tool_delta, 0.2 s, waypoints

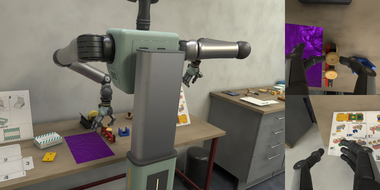R 373 338 1579, -2 91 41, -85 20 -49, 44, tips 0 -32 145, 23 30 146, 0 30 146, -23 29 146. L -199 612 1319, -1 100 0, 85 0 53, 31, tips 0 25 128, 23 -79 145, 0 -23 130, -23 -78 145. Base. Camera 669, 2 28 96, 100 -7 0

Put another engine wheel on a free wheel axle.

R500500500500500500499t500501500i500500500m500499500r500500500 L500500500500500500501t500501500i500500500m500499501r500500500 B500500500
